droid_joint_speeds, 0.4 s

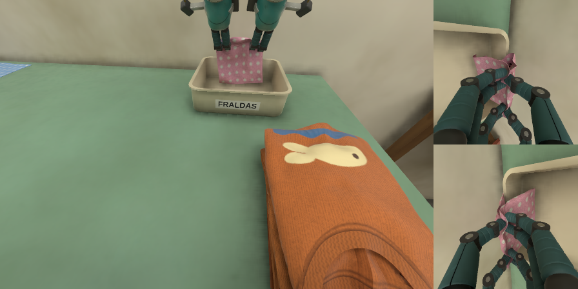R joints 90 27 -84 60 -126 51 69, 712 -40 130, 68 6 -73, -73 2 -68, 0, tips 0 -8 145, 12 6 146, -12 4 147. L joints 91 30 -87 63 -125 49 70, 710 51 129, 68 -7 -73, 73 2 68, 0, tips 0 5 144, 12 -6 145, -12 -5 147. Torso joints 485. Base. Head 7 46. Camera 188 10 242, 69 8 -72, 12 -99 0

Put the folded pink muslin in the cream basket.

[-0.04, 0.02, 0.00, 0.09, 0.12, 0.10, -0.03, 1.00, 0.000, 0.000, 0.000, 0.000, 0.000, 0.000, 0.000, 0.000, 0.000, -0.01, 0.02, -0.06, 0.09, 0.17, 0.05, -0.01, 1.00, 0.000, 0.000, 0.000, 0.000, 0.000, 0.000, 0.000, 0.000, 0.000, 0.000, 0.000, 0.000, 0.000, 0.00, 0.00]
